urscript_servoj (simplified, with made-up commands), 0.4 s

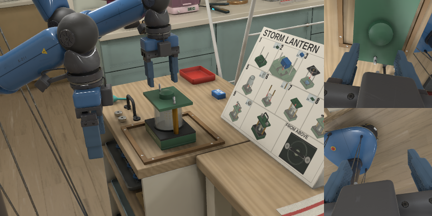R joints 27 -13 128 0 -114 -27, 312 -334 160, 1 0 -100, 0 -100 0, 94. L joints -31 20 90 0 -110 -44, 481 -28 167, 0 0 -100, -97 -25 0, 59. Torso joints 841. Base. Camera 404 -1068 539, 6 91 -40, 99 -10 -8
right: servoj([0.4725, -0.2284, 2.2328, 0.0008, -1.9929, -0.4747])
right: rq_move(0)
left: servoj([-0.5468, 0.3467, 1.5726, -0.0016, -1.9185, -0.7668])
left: rq_move(94)
set_torso([0.841])
set_base([0.000, 0.000, 0.0000])

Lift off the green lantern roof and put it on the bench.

left: servoj([-0.5800, 0.3874, 1.4767, -0.0015, -1.8629, -0.7337])
set_base([0.000, 0.000, -0.0001])
